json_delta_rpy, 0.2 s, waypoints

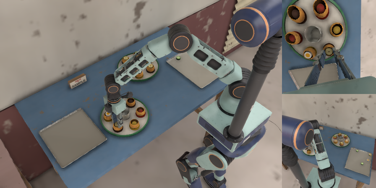R 378 446 67, 0 0 -100, -100 -8 0, 31. Base. Camera -358 866 1217, 52 -41 -75, -63 -78 -1

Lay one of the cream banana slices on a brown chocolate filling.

{"arm": {"position": {"x": 0.1, "y": 0.2, "z": -0.1}, "rotation": {"roll": 0.1, "pitch": 0.0, "yaw": 0.0}, "grip": 0.28}, "base": {"forward": 0.0, "left": 0.2, "turn_left": 0.0}}
